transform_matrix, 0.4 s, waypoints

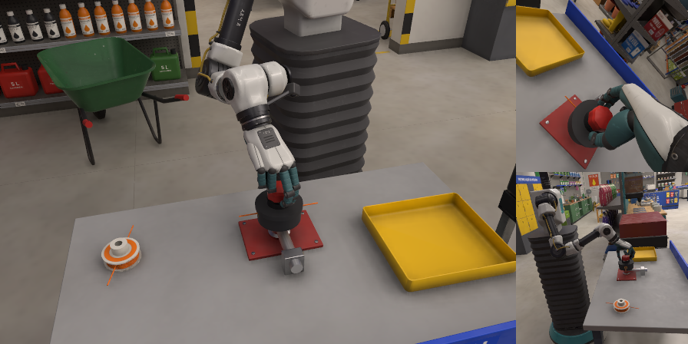R 481 -346 120, 0 0 -100, 99 10 0, 51, tips 15 13 125, 24 80 126, 6 80 125, -10 40 66, -21 39 60. Base. Camera 1110 -629 638, -77 29 -56, 38 93 -3
matrix: -0.104 0.995 0.002 0.481 0.995 0.104 0.004 -0.346 0.004 0.003 -1.000 0.120; gripper: 0.051; thumb: 0.015 0.013 0.125; index: 0.024 0.080 0.126; middle: 0.006 0.080 0.125; ring: -0.010 0.040 0.066; little: -0.021 0.039 0.060
base: 0.000 0.000 0.000

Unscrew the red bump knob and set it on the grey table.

matrix: -0.122 0.993 0.002 0.481 0.993 0.122 0.005 -0.346 0.005 0.002 -1.000 0.119; gripper: 0.026; thumb: 0.015 0.021 0.125; index: 0.024 0.070 0.126; middle: 0.007 0.071 0.125; little: -0.022 0.040 0.059
